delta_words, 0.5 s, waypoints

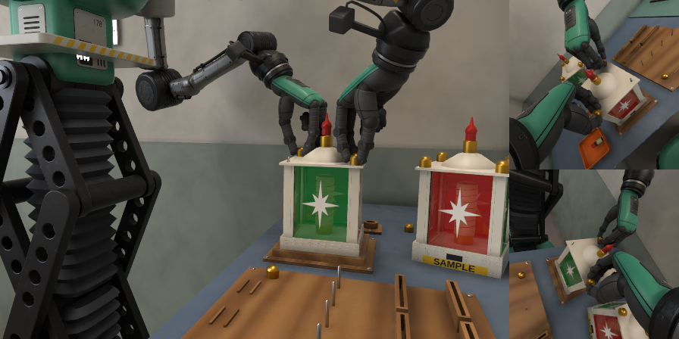R 154 54 612, 0 100 0, -34 0 94, 10, tips 16 35 124, 24 60 125, 6 60 125, -10 40 64, -21 39 57. L 85 56 745, 0 100 0, -85 0 53, 11, tips 15 -33 124, 24 -59 125, 6 -59 125, -10 -40 65, -21 -39 58. Base. Camera 1028, 0 13 99, 100 0 0

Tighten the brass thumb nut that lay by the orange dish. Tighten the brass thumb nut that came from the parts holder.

R left 1 up 1 away 1 cw 54 close 10t500509497i499495499m500497499r500500496l500500496 L right 0 cw 54 close 11t500489496i499507498m500505498r500500494l501499496 B501501500
